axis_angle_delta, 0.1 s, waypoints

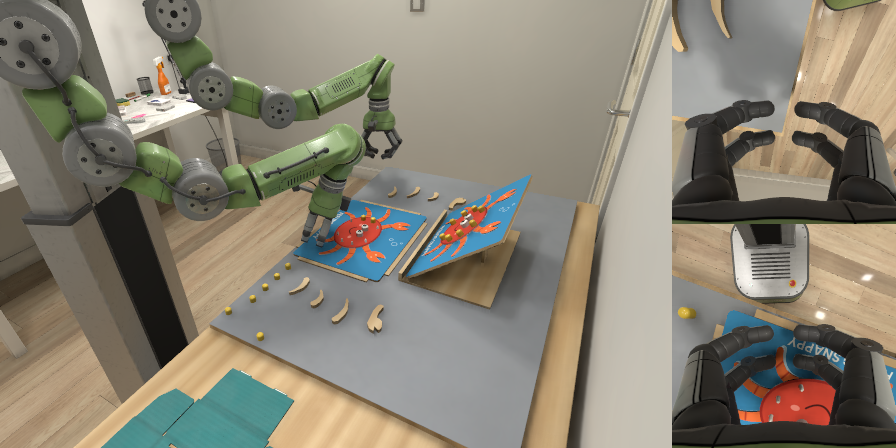R 383 75 23, -34 0 -94, 1 100 0, 19, tips 18 -17 131, 18 17 131, -18 17 131, -18 -17 131. L 514 457 74, 1 0 -100, -98 21 -1, 19, tips 18 17 131, 18 -17 131, -18 -17 130, -18 17 130. Base. Camera 606 -741 580, -17 83 -53, 98 16 -6

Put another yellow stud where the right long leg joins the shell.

right position: -0.2 0.5 -0.1; rotation: 0.10 -0.01 -1.00 3.7; gripper: 1.8; thumb: 0.0 0.0 0.0; index: 0.0 0.0 0.0; middle: 0.0 0.0 0.0; ring: 0.0 0.0 0.0
left position: 0.0 0.0 0.0; rotation: 0.34 0.01 -0.94 1.0; gripper: 1.9; thumb: 0.0 -0.1 0.0; index: 0.0 0.0 0.0; middle: 0.0 0.1 0.0; ring: 0.0 -0.1 0.0
base: 0.0 -0.1 0.0
